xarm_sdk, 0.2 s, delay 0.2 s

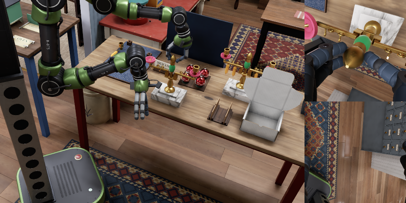R 343 -413 286, -17 -61 -77, -51 -62 60, 126, tips 0 -75 146, 12 74 147, -12 74 147. L 665 -69 261, -23 19 -95, 73 -62 -30, 25, tips 0 21 146, 12 -20 147, -12 -21 147. Base. Camera -79 -1304 1221, 34 67 -66, 91 -42 5
right.set_servo_cartesian([343.3, -413.1, 286.0, 142.3, -11.8, -30.4])
right.set_gripper_position(850)
right.move_thumb(0.0, -74.9, 145.6)
right.move_index(11.5, 73.7, 146.7)
right.move_middle(-11.5, 73.7, 146.7)
left.set_servo_cartesian([664.8, -68.9, 261.4, -162.4, 0.1, 49.7])
left.set_gripper_position(166)
left.move_thumb(0.0, 21.0, 145.5)
left.move_index(11.5, -20.3, 146.6)
left.move_middle(-11.5, -21.1, 146.6)
base.move(0.0, 0.0, 0.0)

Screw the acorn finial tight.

right.set_servo_cartesian([343.5, -413.0, 286.0, 142.2, -11.9, -30.4])
right.move_thumb(0.0, -74.8, 145.6)
right.move_index(11.5, 73.6, 146.8)
right.move_middle(-11.5, 73.6, 146.8)
left.set_servo_cartesian([663.2, -70.4, 261.4, -162.2, -0.1, 25.5])
left.set_gripper_position(55)
left.move_thumb(0.0, 14.7, 142.8)
left.move_index(11.5, -16.4, 144.5)
left.move_middle(-11.5, -16.4, 144.4)
base.move(0.1, -0.1, 0.0)
